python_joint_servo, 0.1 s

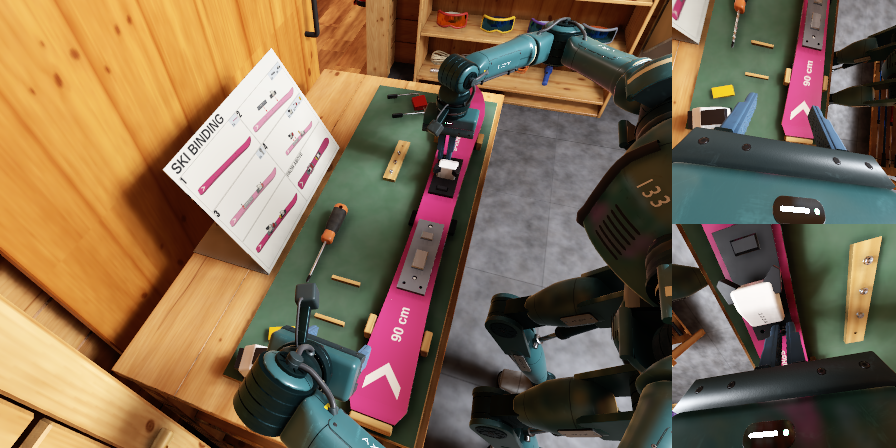R joints 74 57 -73 114 -96 97 -35, 413 -243 65, -1 0 -100, 100 0 -1, 8. L joints 90 69 -81 86 -54 88 -73, 463 318 169, -2 -61 -79, -100 4 0, 72. Torso joints 359. Base. Camera 338 536 745, 28 -57 -77, -93 -36 -7
right.servo_j([1.291, 0.993, -1.267, 1.992, -1.675, 1.697, -0.603])
right.gripper.move(0.008)
left.servo_j([1.566, 1.209, -1.408, 1.502, -0.945, 1.543, -1.275])
left.gripper.move(0.072)
torso.move(0.359)
base.move(0.000, 0.000, 0.000)

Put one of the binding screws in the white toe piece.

right.servo_j([1.286, 0.993, -1.270, 1.992, -1.681, 1.691, -0.604])
right.gripper.move(0.022)
